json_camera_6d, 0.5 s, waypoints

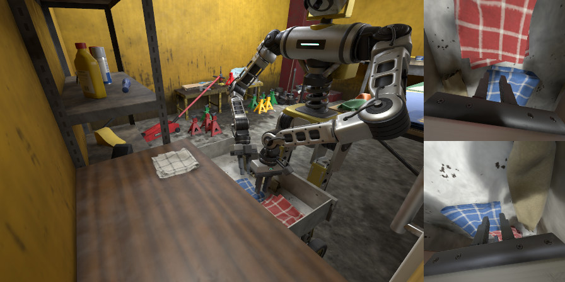R 146 134 870, 8 99 -9, 94 -4 34, 23. L 187 184 762, -10 92 39, -94 4 -34, 23. Base. Camera 1269, -2 -89 -46
{"right": {"position": [0.146, 0.134, 0.870], "rotation": [-0.335, 0.110, 0.936, 0.939, -0.042, 0.342], "gripper": 0.023}, "left": {"position": [0.187, 0.184, 0.762], "rotation": [0.331, 0.401, -0.854, -0.938, 0.044, -0.342], "gripper": 0.023}, "base": [0.000, 0.000, 0.000]}

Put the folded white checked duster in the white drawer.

{"right": {"position": [0.114, 0.071, 0.848], "rotation": [-0.402, 0.048, 0.914, 0.912, -0.068, 0.405], "gripper": 0.030}, "left": {"position": [0.165, 0.123, 0.742], "rotation": [0.389, 0.457, -0.799, -0.912, 0.071, -0.404], "gripper": 0.031}, "base": [0.000, 0.000, 0.000]}
